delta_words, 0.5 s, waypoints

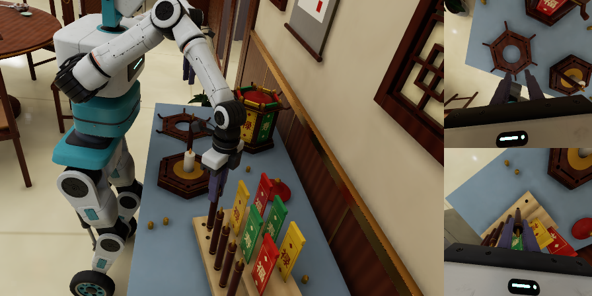R 73 616 648, 0 100 1, 56 -1 83, 21. L -64 561 1282, 0 100 0, 60 0 -80, 35. Base. Camera 834, 8 57 82, 99 -15 0

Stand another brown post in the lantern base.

R left 147 up 56 near 115 tipaway 4 ccw 6 tipleft 29 close 20 L right 0 B500500500
